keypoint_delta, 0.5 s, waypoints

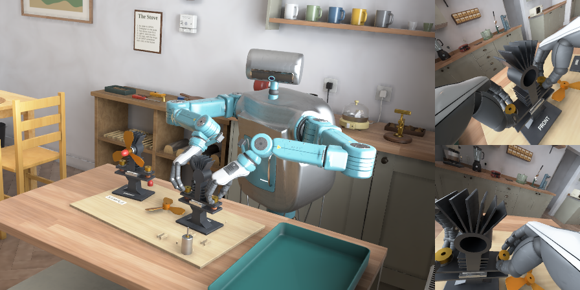R -56 579 1422, 19 91 -38, -90 0 -44, 22, tips 15 28 124, 21 65 125, 4 66 125. L 37 580 1354, -20 94 27, 79 -1 61, 21, tips 16 -30 124, 21 -66 125, 4 -66 125. Base. Camera 707, 2 29 96, 100 -7 0

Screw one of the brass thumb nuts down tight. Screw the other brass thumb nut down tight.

R473500469528500589578500536t500499500i500502500m500502500 L514498524445500474491500430t499505500i500498500m500498500 B500500500
